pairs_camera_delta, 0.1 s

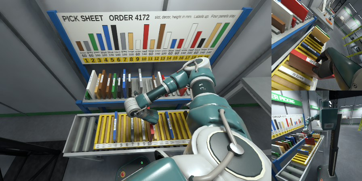R 91 182 626, 1 61 79, 100 -4 2, 4, tips 15 34 124, 16 60 125, 6 45 63, -10 43 56, -22 42 51. Base. Head -26 52. Camera 1578, 0 -61 -79

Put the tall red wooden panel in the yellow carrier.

position x=+0 y=+7 z=+3 rotation rx=-0.1 ry=-0.2 rz=+0.1 grip=-4 thumb thumb_x=+5 thumb_y=+36 thumb_z=-19 index index_x=+8 index_y=-36 index_z=-21 middle middle_x=+0 middle_y=+0 middle_z=+0 ring ring_x=+0 ring_y=+0 ring_z=+0 little little_x=+1 little_y=+0 little_z=+0 | base forward=+0 left=+0 turn_left=+0.0 | head pan=+0.2 tilt=-0.1
